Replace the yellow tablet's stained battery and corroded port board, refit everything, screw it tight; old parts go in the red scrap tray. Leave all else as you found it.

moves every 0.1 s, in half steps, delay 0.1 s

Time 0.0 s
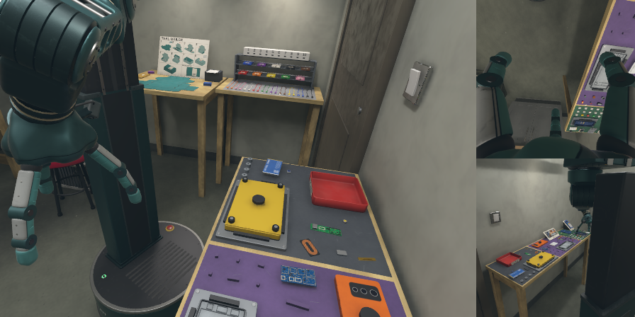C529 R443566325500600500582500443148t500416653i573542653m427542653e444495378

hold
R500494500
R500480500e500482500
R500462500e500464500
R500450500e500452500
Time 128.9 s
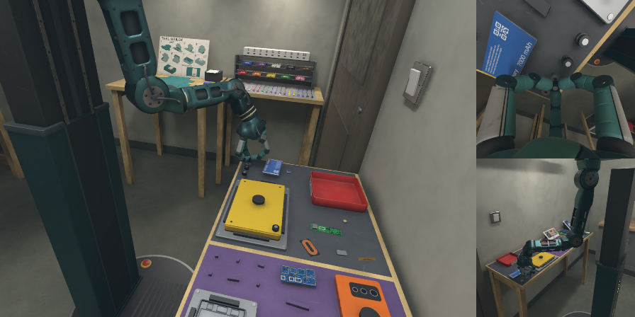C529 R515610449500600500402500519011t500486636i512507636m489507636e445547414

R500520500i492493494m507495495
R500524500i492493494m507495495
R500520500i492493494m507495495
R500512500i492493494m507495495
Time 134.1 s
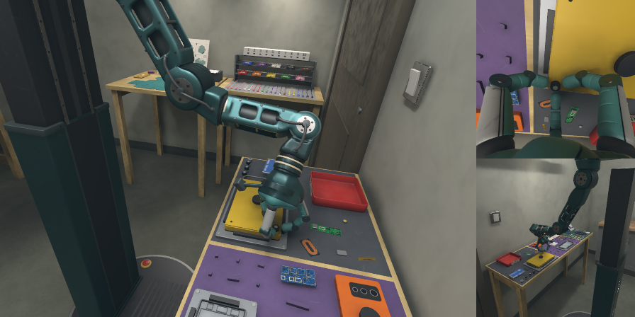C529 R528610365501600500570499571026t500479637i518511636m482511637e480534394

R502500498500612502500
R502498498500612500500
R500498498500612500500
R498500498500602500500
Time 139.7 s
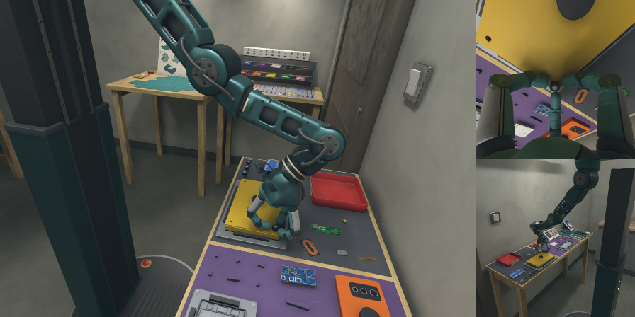C529 R528610365500600500598500478025t500479637i518510637m482510637e490524384

R500500498500612500500
R500500498500612500500
R500500500502610500500
R500500500502610500500
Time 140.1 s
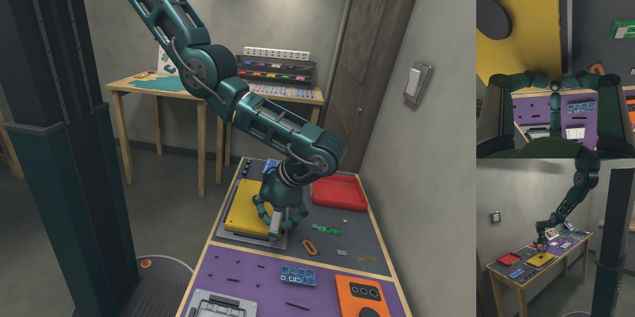C529 R528610364500600500544500410025t500479637i518510637m482510637e484527379

R498500500500612500500
R498500500500610500500
R498500500500610500500
R498500500500612498500
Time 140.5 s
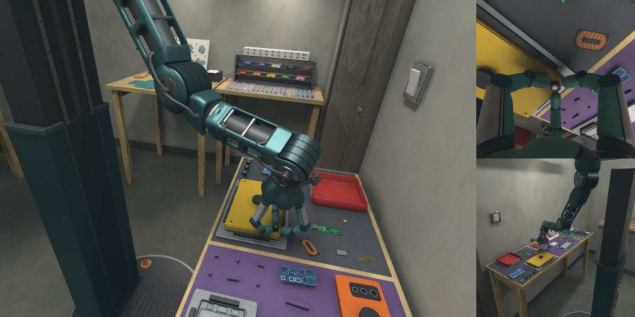C529 R528610364499600500466500406025t500479637i518510637m482510637e471536383

R498500502500612498500
R498500502500610500500
R500500502500610500500
R500502500500610500500
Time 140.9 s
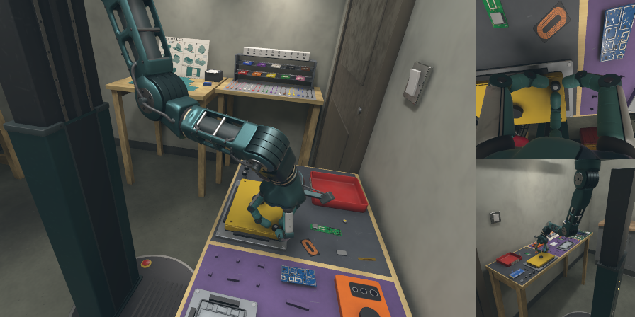C529 R528610364499600500413499450025t500479637i518510637m482510637e459543391

R500502500500606498500
R500500502500602498500
R500498502500578498500
R502498502500538498500
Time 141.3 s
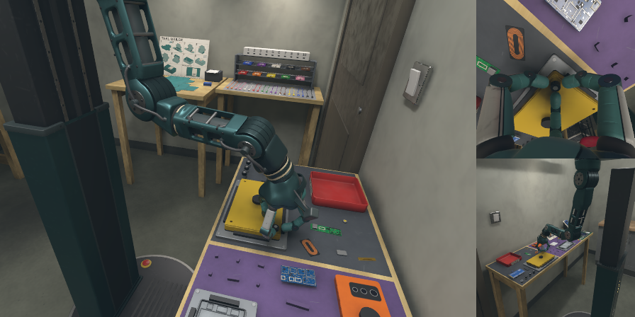C529 R528610364501600500402501520025t500479637i518510637m482510637e452545398

R500502500500510500500
R500502500
hold
Rt500506500i496497500m504497500
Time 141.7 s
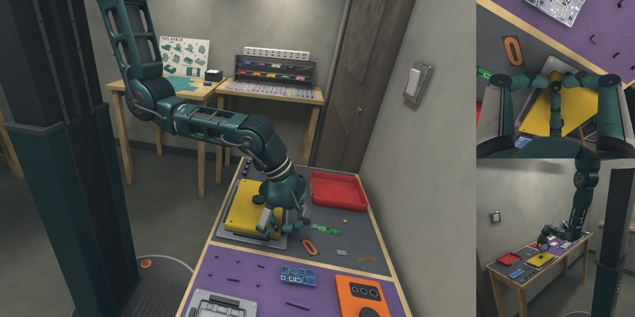C529 R528610364500600500402500522025t500479637i518510637m482510637e452545398

hold
Rt500505500i495497500m505497500
Rt500504500i495497500m505497500
Rt500504500i498499500m505497500
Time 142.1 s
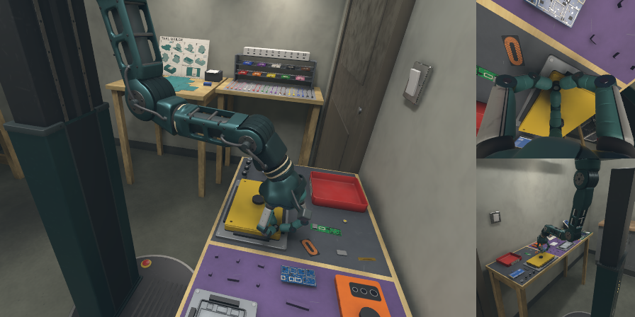C529 R528610364500600500402500521013t500486637i513508637m487508637e452545398

Rt500502500i500500499m500500499
Rt500502497i494497495m506497495
Rt500505495i489494492m510494492
hold
hold
